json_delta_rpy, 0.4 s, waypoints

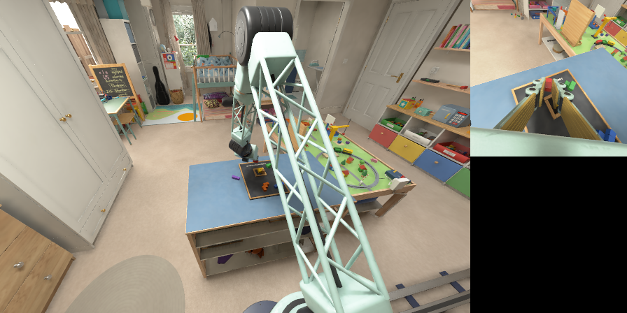R 896 -105 124, 54 -44 -72, -55 -83 8, 17. Camera 65 193 816, 77 -15 -62, -19 -98 0

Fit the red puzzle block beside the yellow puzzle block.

{"arm": {"position": {"x": -51.9, "y": -15.3, "z": -0.1}, "rotation": {"roll": 4.7, "pitch": 2.0, "yaw": 26.0}, "grip": 0.00}}
